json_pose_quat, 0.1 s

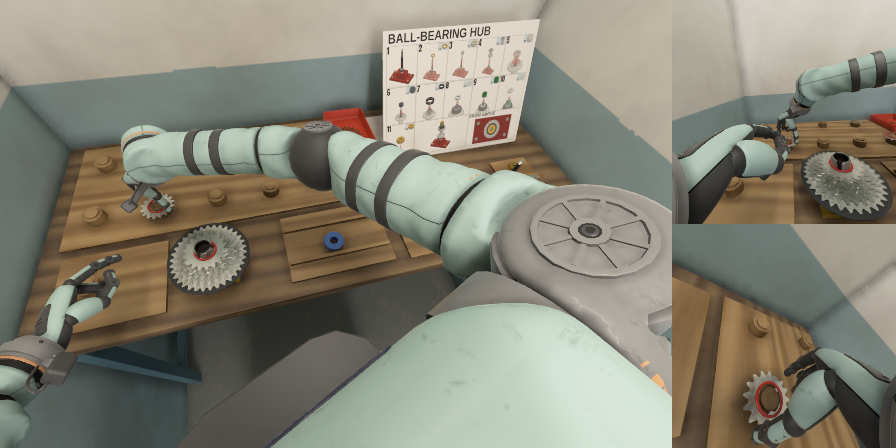R 623 38 50, 0 0 -100, 91 42 0, 48, tips 12 -2 104, 12 81 105, 5 37 62. L 389 111 137, 17 -69 -71, -98 -5 -18, 0, tips 27 -66 80, 24 -92 102, 4 -34 54. Base. Camera 94 -42 579, 41 -34 -84, -58 -81 5
{"right": {"position": [0.623, 0.038, 0.050], "rotation": [0.002, 0.539, 0.842, 0.000], "gripper": 0.048, "thumb": [0.012, -0.002, 0.104], "index": [0.012, 0.081, 0.105], "middle": [0.005, 0.037, 0.062]}, "left": {"position": [0.389, 0.111, 0.137], "rotation": [0.195, 0.644, -0.663, 0.328], "gripper": 0.000, "thumb": [0.027, -0.066, 0.080], "index": [0.024, -0.092, 0.102], "middle": [0.004, -0.034, 0.054]}, "base": [0.000, 0.000, 0.000]}

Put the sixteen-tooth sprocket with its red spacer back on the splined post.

{"right": {"position": [0.623, 0.039, 0.048], "gripper": 0.043, "thumb": [0.012, 0.002, 0.102], "index": [0.012, 0.077, 0.103]}, "left": {"index": [0.024, -0.091, 0.102]}}
